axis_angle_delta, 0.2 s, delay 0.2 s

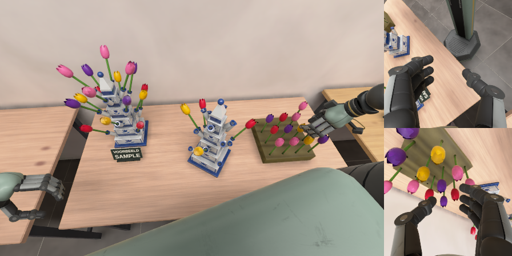R 341 -613 268, 31 20 -93, -56 83 -1, 44, tips 0 -32 145, 23 30 147, 0 30 146, -23 30 147. L 345 336 308, -34 -54 -77, -49 80 -34, 55, tips 0 37 145, 23 -36 147, 0 -36 147, -23 -36 147. Base. Head -19 55. Camera 120 -24 829, 54 -18 -82, -32 -95 0

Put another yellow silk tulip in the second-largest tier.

right position: -3.5 -4.2 -6.3; rotation: 0.61 -0.55 0.57 2.8; gripper: 4.4; thumb: 0.0 0.0 0.0; index: 0.0 0.0 0.0; middle: 0.0 0.0 0.0; ring: 0.0 0.0 0.0
left position: 0.0 0.0 0.0; gripper: 5.5; thumb: 0.0 0.1 0.0; index: 0.0 0.0 0.0; middle: 0.0 0.0 0.0; ring: 0.0 0.0 0.0
base: 0.0 0.0 0.0
